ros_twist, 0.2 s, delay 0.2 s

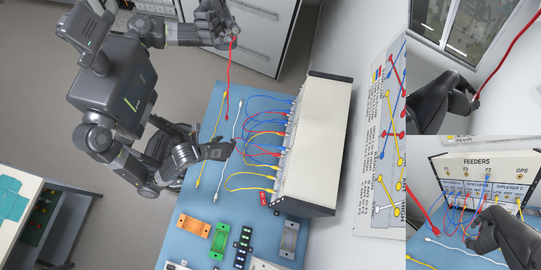R 421 -53 227, -1 64 -77, 100 1 0, 15, tips 15 26 124, 15 68 125, 6 44 74, -10 40 66, -22 39 60. L 424 32 709, 79 -45 42, 50 87 0, 2, tips 14 -35 125, 16 -59 126, 6 -45 64, -10 -43 57, -22 -42 52. Base. Camera 529 -346 1150, -21 29 -93, 95 29 -12

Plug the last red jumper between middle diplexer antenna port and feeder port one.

right_twist: {linear: {x: 0.000, y: 0.000, z: 0.000}, angular: {x: 0.00, y: 0.00, z: 0.00}}
right_gripper: {position: 0.015}
right_thumb: {thumb_x: 0.000, thumb_y: 0.000, thumb_z: 0.000}
right_index: {index_x: 0.000, index_y: 0.000, index_z: 0.000}
right_middle: {middle_x: 0.000, middle_y: 0.000, middle_z: 0.000}
right_ring: {ring_x: 0.000, ring_y: 0.000, ring_z: 0.000}
right_little: {little_x: 0.000, little_y: 0.000, little_z: 0.000}
left_twist: {linear: {x: 0.000, y: 0.000, z: 0.000}, angular: {x: 0.00, y: 0.00, z: 0.00}}
left_gripper: {position: 0.000}
left_thumb: {thumb_x: 0.000, thumb_y: 0.000, thumb_z: 0.000}
left_index: {index_x: 0.000, index_y: 0.000, index_z: 0.000}
left_middle: {middle_x: 0.000, middle_y: 0.000, middle_z: 0.000}
left_ring: {ring_x: 0.000, ring_y: 0.000, ring_z: 0.000}
left_little: {little_x: 0.000, little_y: 0.000, little_z: 0.000}
cmd_vel: {linear: {x: 0.000, y: 0.000}, angular: {z: 0.00}}
